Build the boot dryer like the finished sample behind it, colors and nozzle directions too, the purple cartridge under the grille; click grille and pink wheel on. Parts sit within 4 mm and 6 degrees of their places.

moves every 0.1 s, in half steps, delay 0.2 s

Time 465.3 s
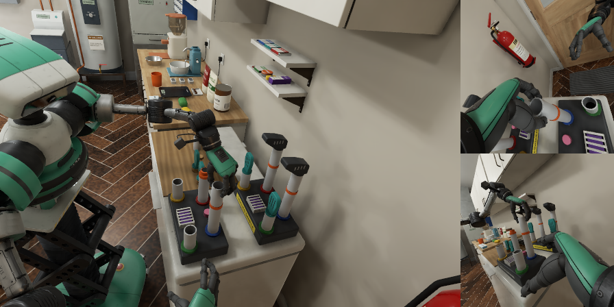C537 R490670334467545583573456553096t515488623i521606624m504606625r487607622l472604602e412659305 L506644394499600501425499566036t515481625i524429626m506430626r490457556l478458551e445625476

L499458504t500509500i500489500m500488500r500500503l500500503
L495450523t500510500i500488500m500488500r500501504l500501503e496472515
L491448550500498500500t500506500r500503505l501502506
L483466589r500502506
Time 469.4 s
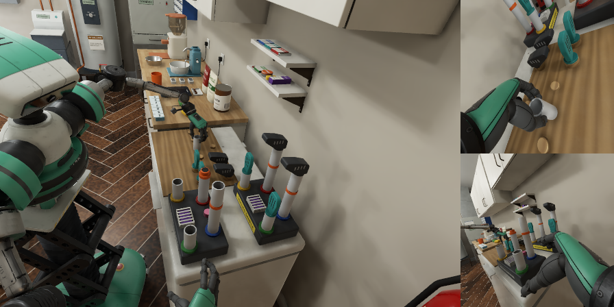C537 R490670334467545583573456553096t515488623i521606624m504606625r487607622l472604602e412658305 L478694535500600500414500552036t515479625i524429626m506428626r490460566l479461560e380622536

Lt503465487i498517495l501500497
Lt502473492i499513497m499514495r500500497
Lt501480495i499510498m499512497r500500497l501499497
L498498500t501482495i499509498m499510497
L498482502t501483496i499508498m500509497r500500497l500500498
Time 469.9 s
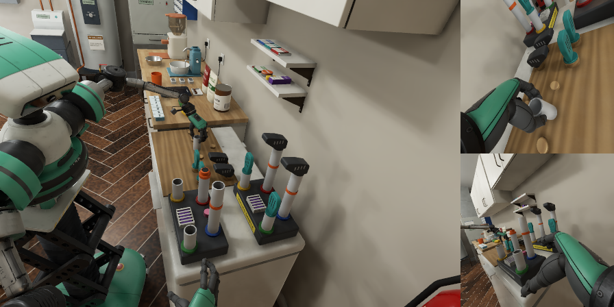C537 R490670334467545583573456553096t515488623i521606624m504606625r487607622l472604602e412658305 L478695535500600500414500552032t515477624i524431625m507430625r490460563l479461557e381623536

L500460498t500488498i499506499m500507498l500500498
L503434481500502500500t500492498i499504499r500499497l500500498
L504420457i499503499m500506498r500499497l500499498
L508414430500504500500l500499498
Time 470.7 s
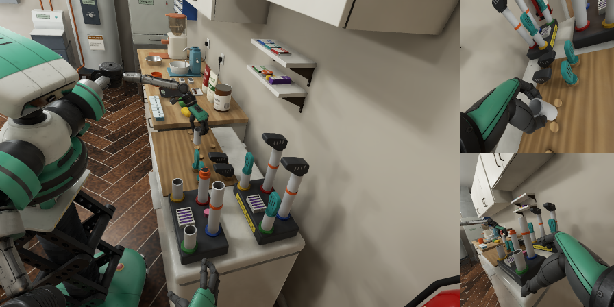C537 R490670334467545583573456553096t515488623i521606624m504606625r487607622l472604602e412658305 L480675522500600500416500554034t515479624i524431625m506430625r490459557l478459551e378619537

L516432385500506500500t501479495i499509498m499512496
L515438383498506500500m499511497e559528489
L515440383498506500500e570526482
L515440383500506500500t501482496i499507498m500510497e581522474
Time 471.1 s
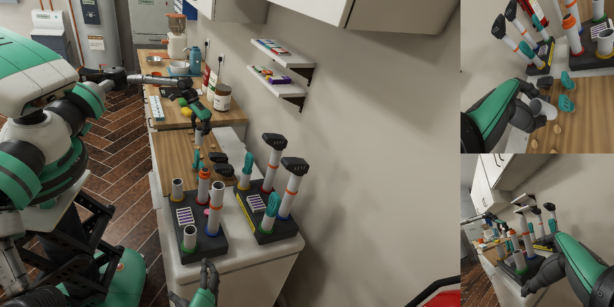C537 R490670334467545583573456553096t515488623i521606624m504606625r487607622l472604602e412658305 L483660499500600501418499557033t515478624i524432625m506430625r490457556l478458551e385623536

L515444381500506500500t501484496m500509497r499500500e590520465
L517446378500506500500t501485497i499506499e595514456
L517448376498506500500t501486497m500508497e597508446
L517452376498506500500e594500438
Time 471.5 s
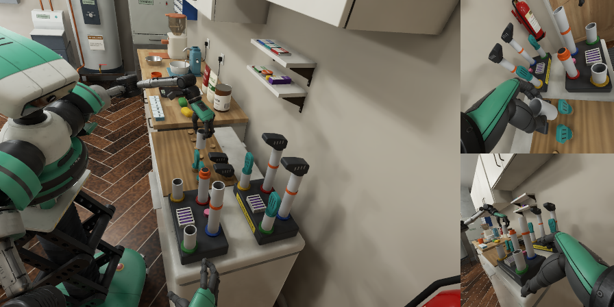C537 R490670334467545583573456553096t515488623i521606624m504606625r487607622l472604602e412658305 L487648475500600501420499561033t515478624i524431625m506430625r490457556l478458551e401628531

L517456376500506500500e591492430
L515462379500506500500e583486428
L516472385
L511490409500504498500
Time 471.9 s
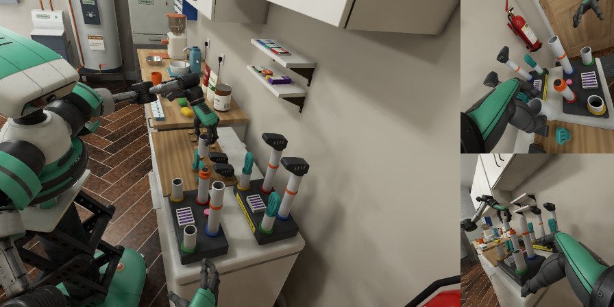C537 R490670334467545583573456553096t515488623i521606624m504606625r487607622l472604602e412658305 L491638450499600501423499564033t515478624i524431625m506430625r490457556l478458551e421628519

L507508438t500485496
L502514471t501482496i499508498m500510497
L501512492t500486497i499506498m500508497
L500508502t500484496i499507498m500509497
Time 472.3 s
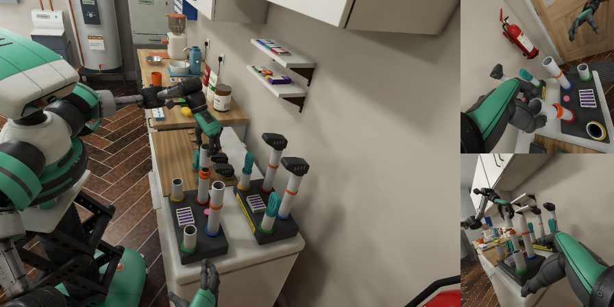C537 R490670333467545583573456553096t515488623i521606624m504606625r487607622l472604602e412658305 L493636430499600501425499566033t515478624i524431625m506430625r490457556l478458551e432627507

Lt501483496
Lt501481496i499508498m500510497
Lt501480495
hold
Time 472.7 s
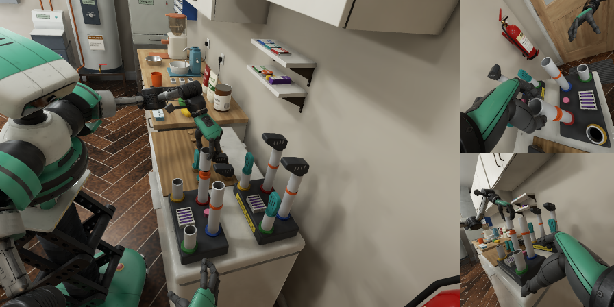C537 R490670334467545583573456553096t515488623i521606624m504606625r487607622l472604602e412658305 L493638429500600501425499566033t515478624i524431625m506430625r490457556l478458551e432628506

hold
L500502500
L500506498t501482496
L500508498
L500510498
L500510500
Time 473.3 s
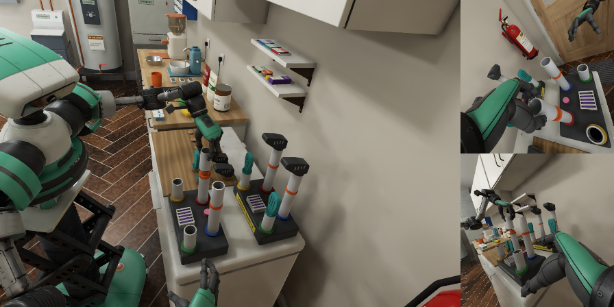C537 R490670334467545583573456553096t515488623i521606624m504606625r487607622l472604602e412658305 L494638429500600501425499566033t515478624i524431625m506430625r490457556l478458551e432628506

L500510500
L500510500
L500512500
L500512500
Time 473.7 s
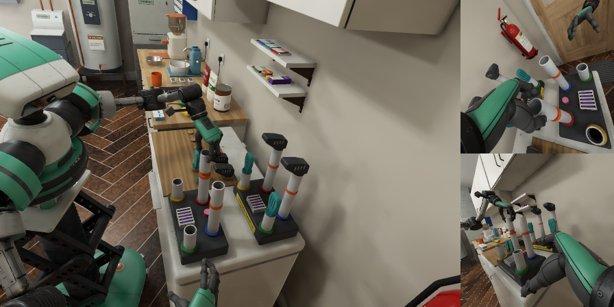C537 R490670334467545583573456553096t515488623i521606624m504606625r487607622l472604602e412658305 L494640429500600501425499566033t515478624i524431625m506430625r490457556l478458551e432629507

L500510500
L498510500
L498510500
L500508500
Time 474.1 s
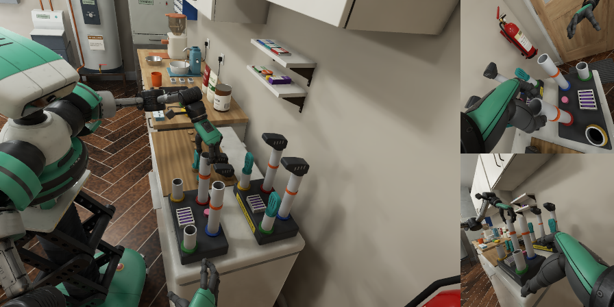C537 R490670334467545583573456553096t515488623i521606624m504606625r487607622l472604602e412658305 L494643429500600501425499566033t515478624i524431625m506430625r490457556l478458551e431630507

L500504500
hold
Lt502481495
Lt502478495i499509498m499512496
Lt501489498i499505499m500506498
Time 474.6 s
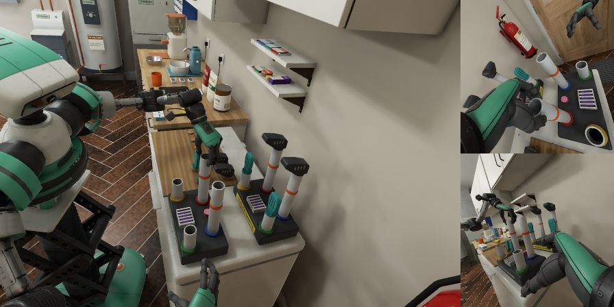C537 R490670334467545583573456553096t515488623i521606624m504606625r487607622l472604602e412658305 L494644429500600501425499566033t515478624i524431625m507430625r490457556l478458551e431631507

L500500500t499500500i499500500m501500500
L500498500t500501500i500499500m500499500
Lt500501500i500498500m500498500
L500492500t500501500i500498500m500498500
L500484500t500502500i500497500m500497500
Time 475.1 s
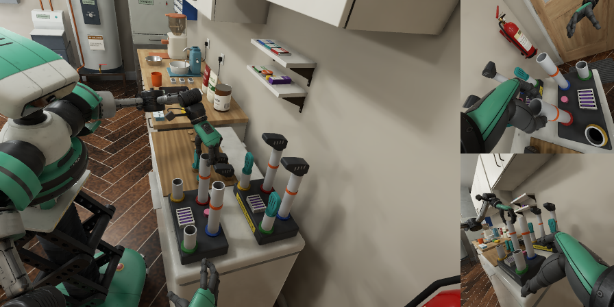C537 R490670334467545583573456553096t515488623i521606624m504606625r487607622l472604602e412658305 L493644429500600501425499566036t515480624i524430625m507429625r490457556l478458551e431631507

L498472500t500505500i500493500m500494500r500502503l500501503
L498462500t500504500r501503504
L499450506500492500500r500502506l501502506
L499440518500478500500i500498500l501501503
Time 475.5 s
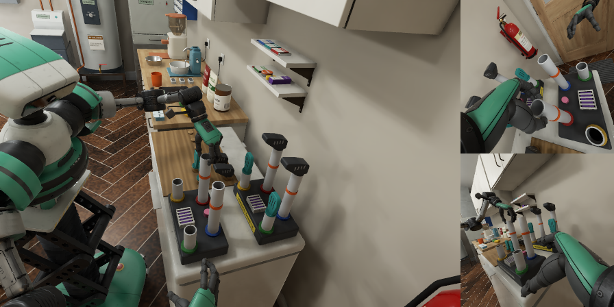C537 R490670334467545583573456553096t515488623i521606624m504606625r487607622l472604602e412658305 L493641429500600501425499566042t515483624i524426625m507425625r490458557l478458551e432630507

L494458541500462500500l500500503
L490500572500452500500r500500502l500500502e464492546
L489546594500446500500r500500502e445510565
L488578603500442500500r500500502e433522568
